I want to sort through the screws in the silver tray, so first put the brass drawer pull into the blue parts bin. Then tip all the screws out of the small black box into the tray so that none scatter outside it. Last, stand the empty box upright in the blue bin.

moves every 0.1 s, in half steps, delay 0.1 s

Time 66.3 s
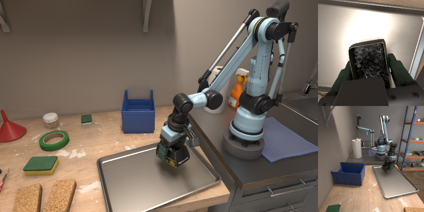C528 R512619383493599510581500559071

R495502457481552490500
R494502458479550491500
R496502464482542494500
R495500473486532496500
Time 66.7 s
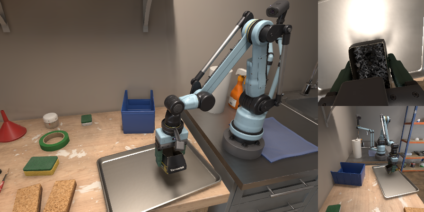C528 R511620375501600498595500530071

R497498484493520498500
hold
R499498498
hold
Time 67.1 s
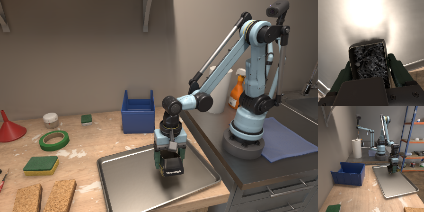C528 R511620373501600495598500521071

hold
R500496500
R500496500497500500500
R500496500492500499500
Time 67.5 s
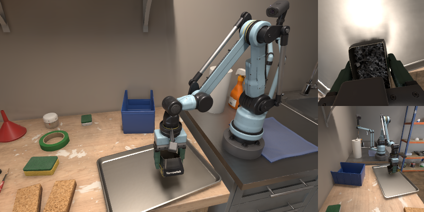C528 R511620373501600495598500521071

R499498498485500497500
R500500497471500493500
R502500496461500491500
R500500497454500489500
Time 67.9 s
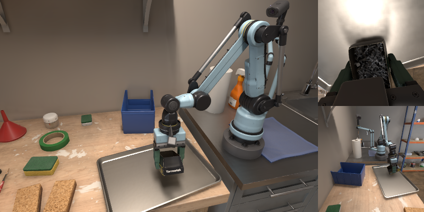C528 R511620372505598479598500521071

R500498497451500489500
R499498498451500489500
R500498500451500489500
R497498500454500489500
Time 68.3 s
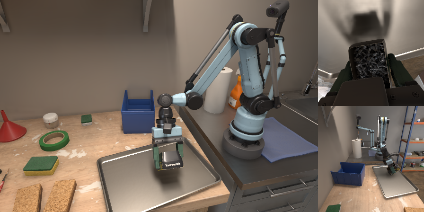C528 R511621372511585449598500521071

R497498500458500491500
R493496498461500491500
R492498496464500491500
R488498495465500493500
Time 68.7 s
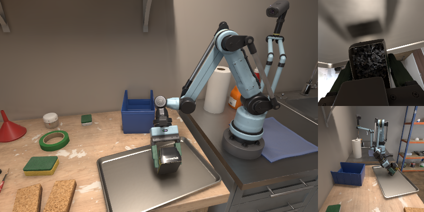C528 R510620371516568428598500521071

R486498493467500492500
R485498492468500493500
R484498490471500493500
R484498490471500493500
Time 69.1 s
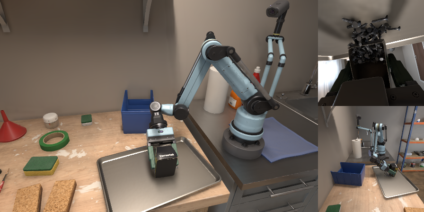C528 R507621370518550416598500521071

R481496490471500493500
R480496488472500495500
R479496484474500494500
R476494481476500494500
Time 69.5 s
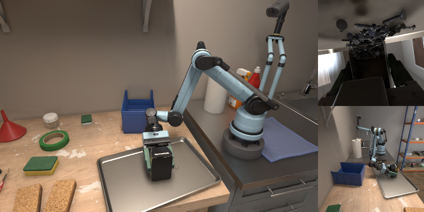C528 R503620368520533408598500521071

R473494478476500494500
R468492475478500495500
R468492472479500497500
R468492472481500496500
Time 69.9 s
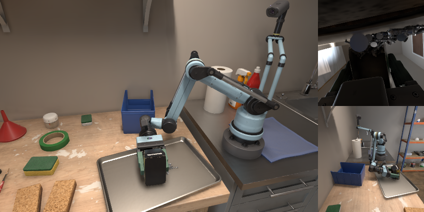C528 R498619363521518404598500522071

R468492472482500497500
R467490473483502496500
R470488473483500496500
R472488476483500496497
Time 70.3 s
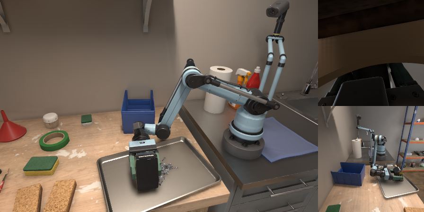C528 R492617358521507403598500521071

R473486478482500497500
R476484481483502496500
R479480484483500496500
R483478489483500496500
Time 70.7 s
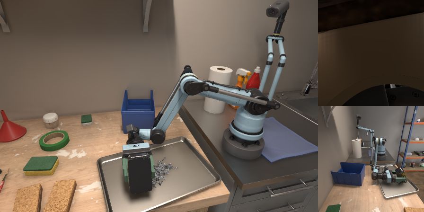C528 R487615354521496402598500521071

R485476489483500496500
R489480493487502498500
R493486495492500499500
R496492498494500500500
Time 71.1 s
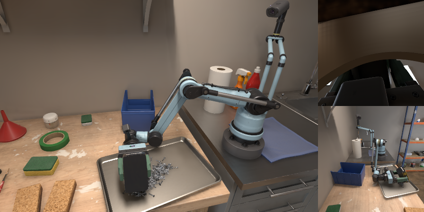C528 R485611352521487403598500521071

hold
hold
hold
hold
